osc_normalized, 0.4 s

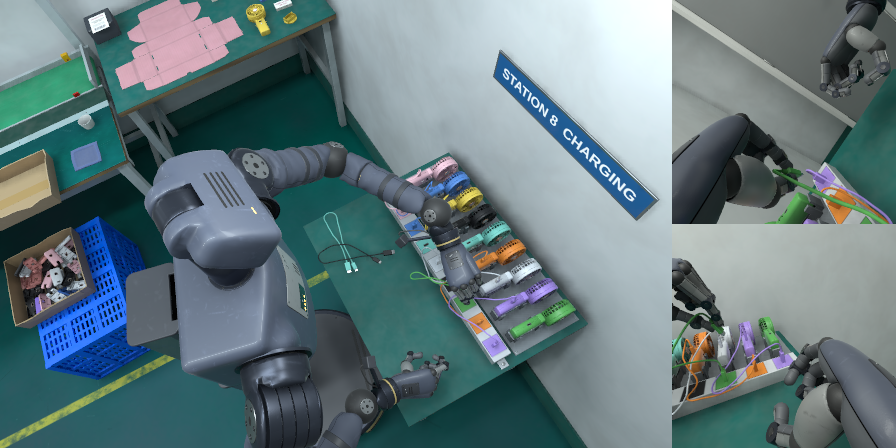R 358 -138 109, 49 59 -64, 86 -45 24, 11, tips 17 29 106, 18 66 108, 6 44 74, -10 40 66, -22 40 59. L 483 -45 172, 26 -44 -86, 15 90 -42, 0, tips 15 -40 124, 16 -57 125, 6 -45 63, -11 -43 56, -22 -42 51. Base. Camera 234 -307 1224, -1 47 -88, 96 -25 -14

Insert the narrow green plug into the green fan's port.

[0.000, 0.000, 0.000, 0.000, 0.000, 0.000, 0.77, 0.000, 0.000, 0.000, 0.000, 0.000, 0.000, 0.000, 0.000, 0.000, 0.000, 0.000, 0.000, 0.000, 0.000, 0.000, 0.410, -0.202, -0.016, 0.323, 0.063, 0.305, 1.00, 0.000, 0.000, 0.000, 0.000, 0.000, 0.000, 0.000, 0.000, 0.000, 0.000, 0.000, 0.000, 0.000, 0.000, 0.000, 0.000, 0.000, 0.000]
